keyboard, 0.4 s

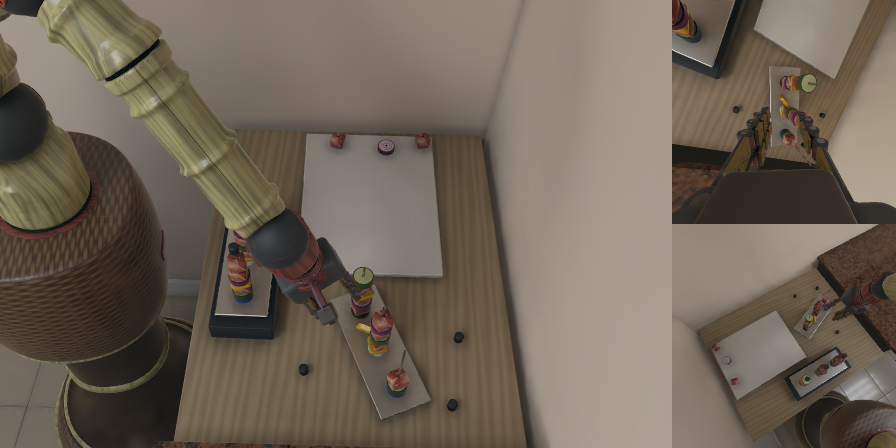R 17 946 523, 30 94 19, 85 -35 39, 42. Base. Camera 1138, 1 81 58, 100 -1 0

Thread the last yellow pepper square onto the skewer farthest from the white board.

> d5 f22 w7 k1 q6 l2
